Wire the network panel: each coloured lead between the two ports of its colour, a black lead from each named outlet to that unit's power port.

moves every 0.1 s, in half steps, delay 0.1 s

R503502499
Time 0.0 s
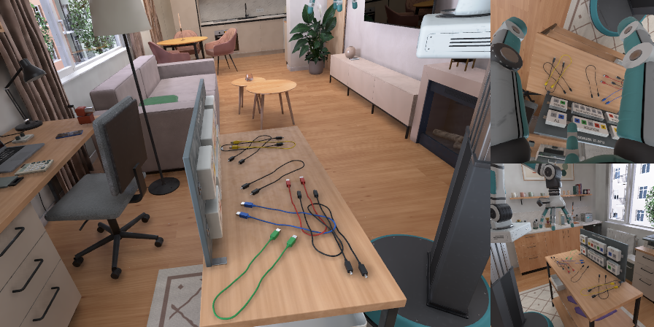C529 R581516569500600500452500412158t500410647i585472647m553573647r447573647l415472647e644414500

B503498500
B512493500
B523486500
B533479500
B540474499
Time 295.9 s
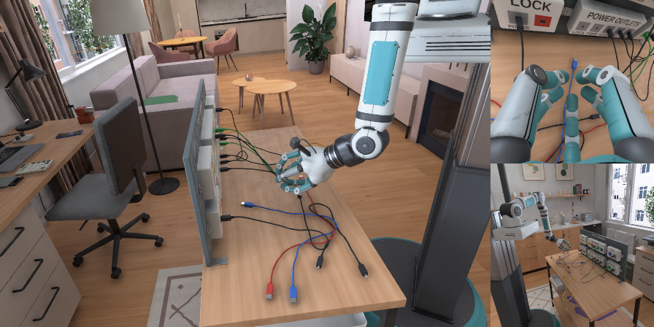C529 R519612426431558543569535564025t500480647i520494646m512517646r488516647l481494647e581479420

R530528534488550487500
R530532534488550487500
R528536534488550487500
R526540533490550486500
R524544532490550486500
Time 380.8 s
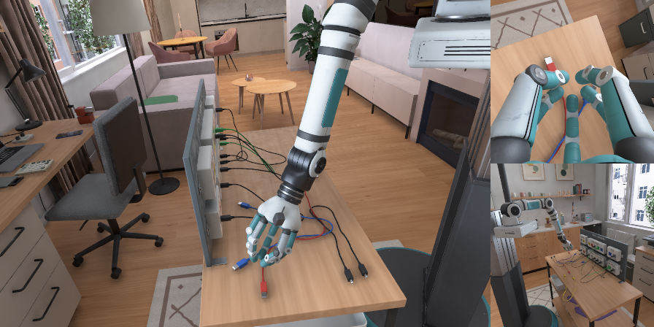C529 R497634377451579463462519591024t500480647i519494647m512516647r488517646l480494647e564492421

R504496506500484500500
R507494511500468500500
R507496515500462500500
R505500517500460500500
R501502515498458499500
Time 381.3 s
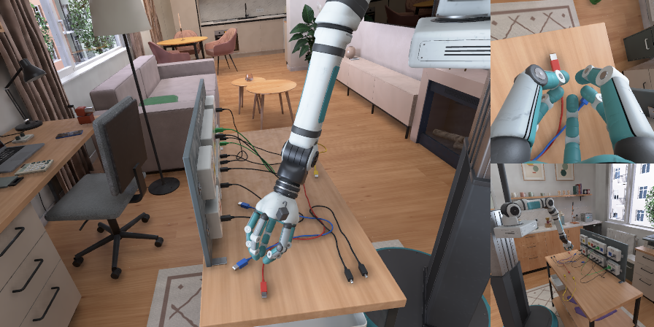C529 R498633378459579455446519582024t500480647i519494647m512516647r488517646l480494647e562492426

R500506517498458499500
R500508517500456500500
R498508518500454500500
R499512519500450500500
R500518517500452500500
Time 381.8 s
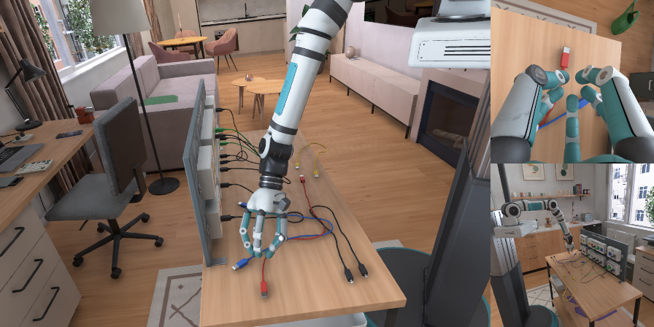C529 R498634382480579442418519554024t500480647i519494647m512516647r488517646l480494647e558497436

R500522513500458500500
R501514509500474500500
hold
hold
R503500499
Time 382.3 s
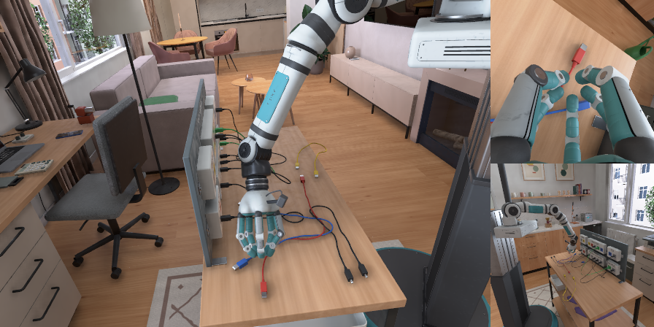C529 R497638385498579438406519528025t500480647i519494647m512516647r488517646l480494647e556507440

R503502499
R501508485
R501514468499498502500
R502522458
R502528458500498500500
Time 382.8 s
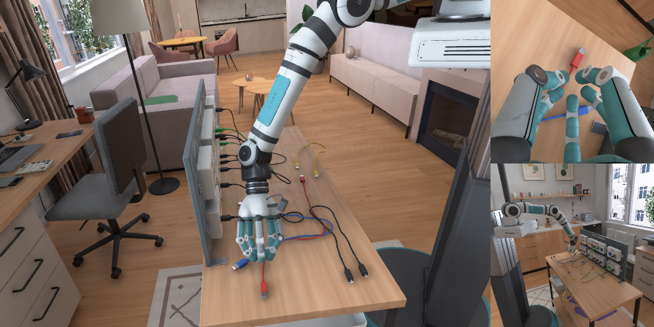C529 R497640382498579438406519527025t500480647i519494647m512516647r488517646l480494647e557509439

R500528464500498500500
R499528472
R502524484499500502500
R503518491
R501510496
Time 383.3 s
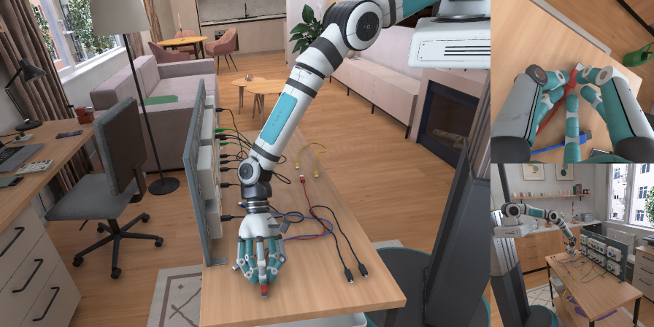C529 R497647373499579438405519526025t500480647i519494647m512516647r488517646l480494647e560521435

hold
Rl497500501
Rt500502500i499500500m499499500r498501501l499501501
Rt500505500i495501500m497496500r501498501l502502501
Rt500505500l502502501
Ri495502500r501498501l502502501
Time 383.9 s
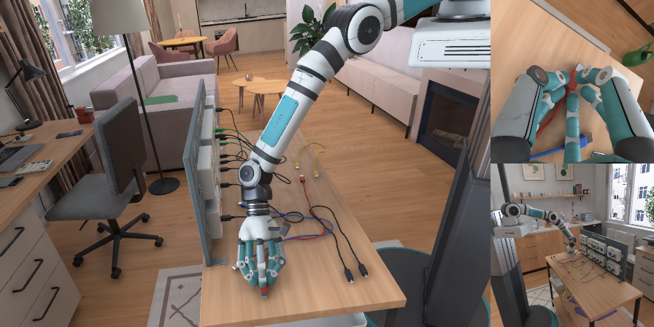C529 R497648372499579438405519526021t500482647i518494647m511515647r490515645l484494646e561523435

Rt500501499i498501499m499498499r499500500l500501500
Rt500502498i497501497m498497497r500498498l502502498
Rt500504499i496501498m497496498r501497499l503502498
R502500501t500503499
R502496501
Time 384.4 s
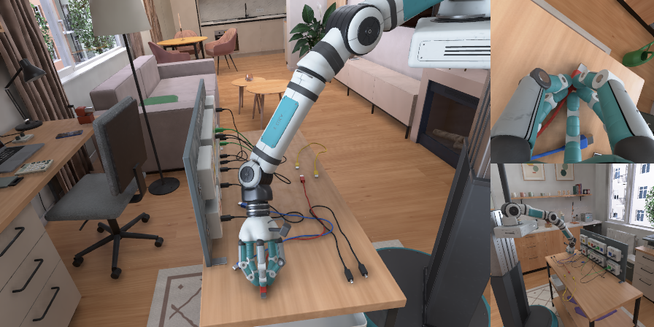C529 R497648372499579438405519526012t500487645i512496645m508511645r492513645l487495645e561523435

R502494501
R502494501
R504490501
R504486501
R502480501
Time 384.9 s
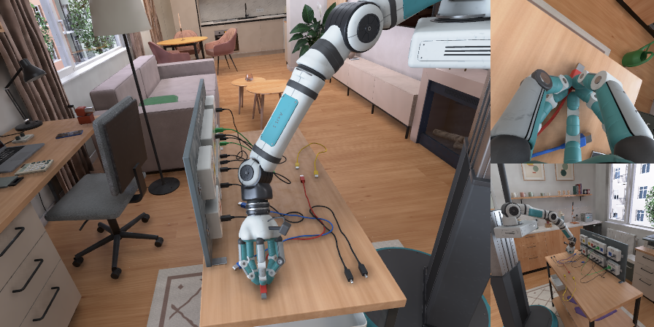C529 R497647372499579438405519526010t500487645i511496645m507510645r493513646l487495645e560521434

R502478501
R502472501
R504470501
R502478501
hold
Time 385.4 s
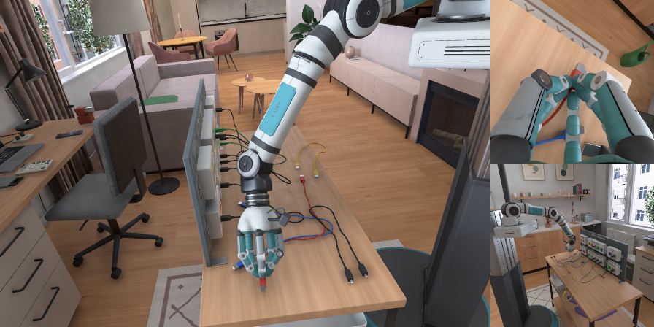C529 R497640372499579438405519526010t500487645i511496645m507510645r492513646l487495645e559513434

hold
hold
R507500488500514500500
R511502474500528500500
R514500473500534500500
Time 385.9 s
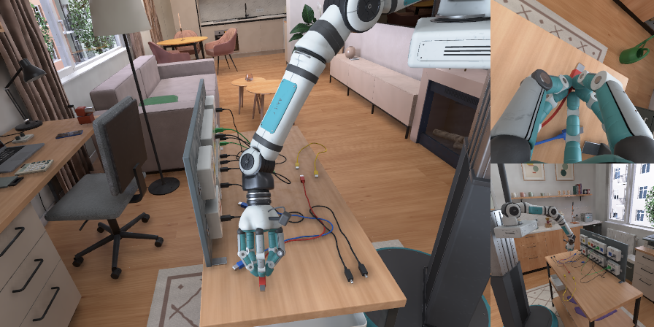C529 R497639370494579438407519533010t500487645i511496645m507510645r492513646l487495645e559511433

R514496479500536500500
R514494484500536500500
R513492488500536500500
R513488492500536500500
R515486495502536501500
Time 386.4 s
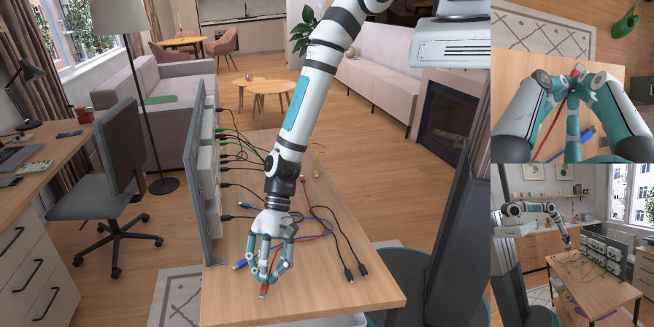C529 R500638365475579444424519561010t500487645i511496645m507510645r493513646l487495645e562502425

R513482498502536501500
R514480503500536500500
R512474507499536502500
R511468510499534502500
R508462518500528500500
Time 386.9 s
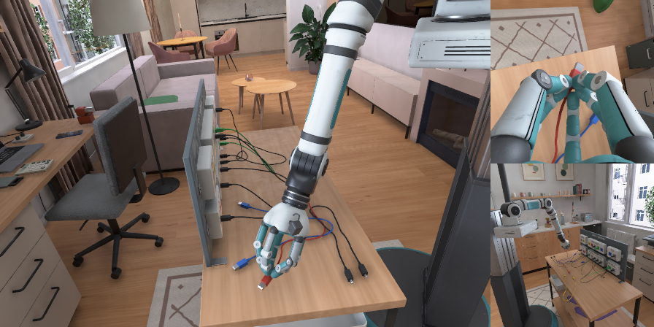C529 R502632366457579456448519583010t500487645i511496645m507510645r493513646l487495645e566492418

R507462522500520500500
R505474517500512500500
hold
hold
hold
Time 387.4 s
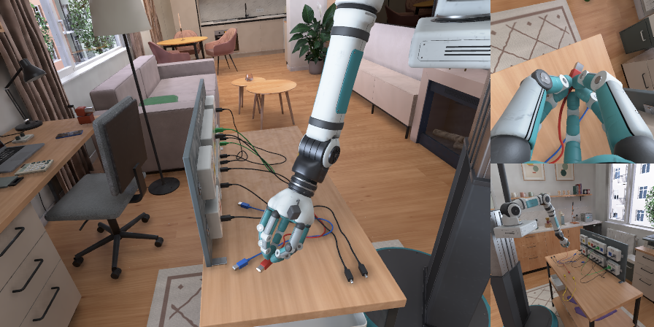C529 R503625370452579461459519589010t500487645i511496645m507510645r493513646l487495645e568483417

hold
R503484516500502500500
R503466533500504500500
R501454551499510502500
R501454566499516504500
R500458581499522504500
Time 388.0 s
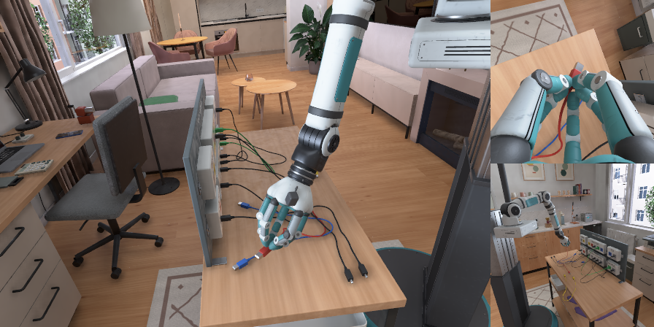C529 R503619376451579463462519591010t500487645i511496645m507510645r493513646l487495645e568477420

R501466592499526504500
R500478600498528506500
R497492603498530506500
R491508601498534506500
R486522597498536506500
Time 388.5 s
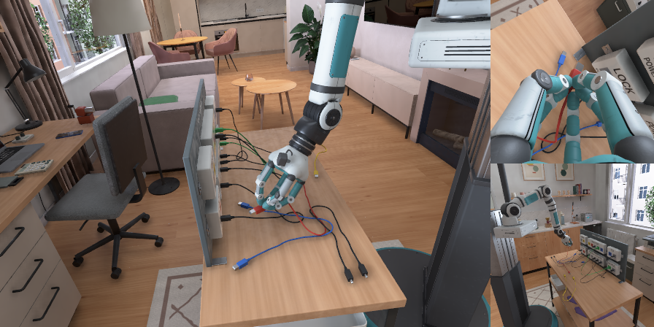C529 R502611402440576475484520597010t500487645i511496645m507510645r493513646l487495645e567467430

R479540588498536506500
R466552575500534506500
R457554553501524504500
R452548532499514502500
R455534513499506502500
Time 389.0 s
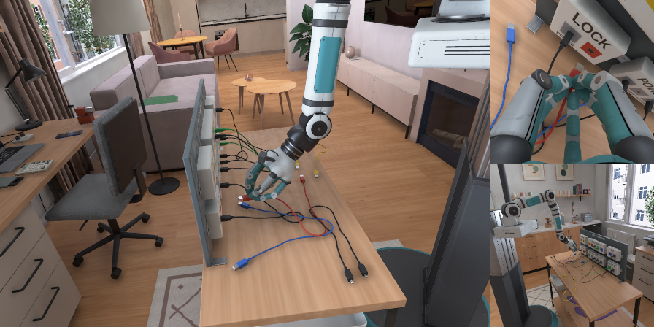C529 R494622424432573493513521597010t500487645i511496645m507510645r493513646l487495645e560478437

R464522506
R480510501
hold
hold
R503500499
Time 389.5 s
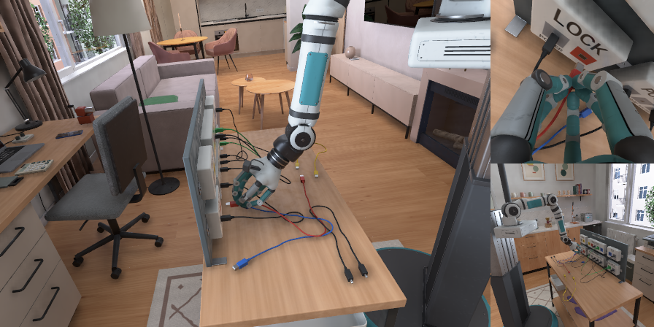C529 R486627426431572495515522596010t500487645i511496645m507510645r493513646l487495645e558485438

hold
R494502498499502504500
R486502497498506506500
R488504498
R494504498
R496504501
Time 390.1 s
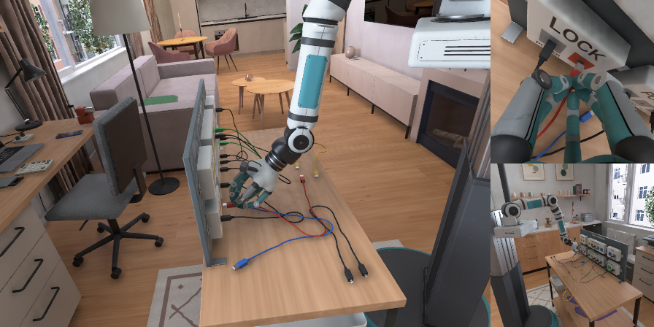C529 R483627425429571496517523596010t500487645i511496645m507510645r493513646l487495645e558487438

R496504501
R494502500
R492500499
R496500501
hold
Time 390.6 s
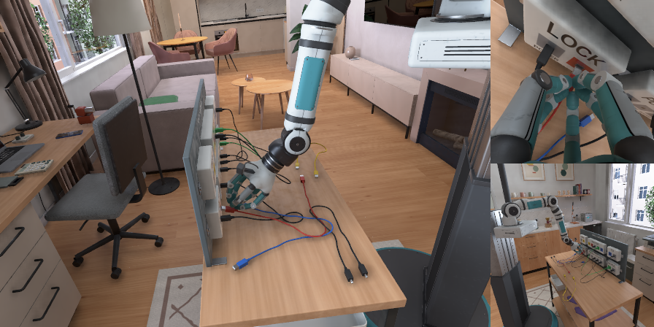C529 R481628425429571496517523596009t500488645i511496645m507510645r492511645l488496645e558489438

Rt500499501i502500501m501501501r499501501l498499501
Rt500498501
R504500501t500499500i499500500m500499500r500499500l500500501
R515496505501500498500t500499500i501500500m500501500r499500500l499500500
R530494511499498496500t500496500i504499500m503504500r498503500l496499500
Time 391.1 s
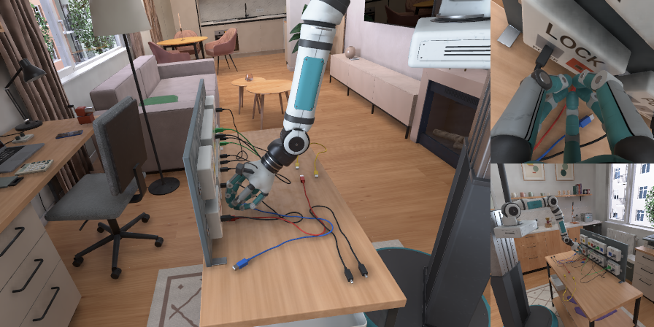C529 R481628425429571496517523596011t500486646i513496646m508510646r492512646l487496646e557489438

R542494519500498494500t500494501i507498501m504506501r497505501l494498501
R545500527502498490500t500494501r497505501
R540512531502498488500
R533522533500498487500m501502500
R523528525502498490500m501501500
